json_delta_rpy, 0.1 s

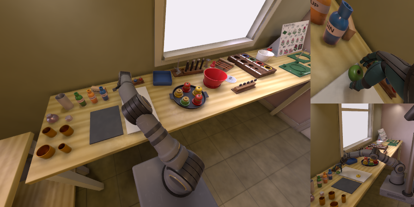R 674 130 32, 0 0 -100, 98 21 0, 58, tips 12 4 105, 20 75 105, 6 75 106. Base. Camera 13 131 613, 61 -24 -76, -36 -93 0

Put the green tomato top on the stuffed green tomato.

{"arm": {"position": {"x": -0.2, "y": 0.0, "z": -1.3}, "grip": 0.56, "thumb": {"thumb_x": 0.0, "thumb_y": 6.0, "thumb_z": 0.0}, "index": {"index_x": 0.0, "index_y": -6.0, "index_z": 0.0}, "middle": {"middle_x": 0.0, "middle_y": -5.0, "middle_z": 0.0}}}
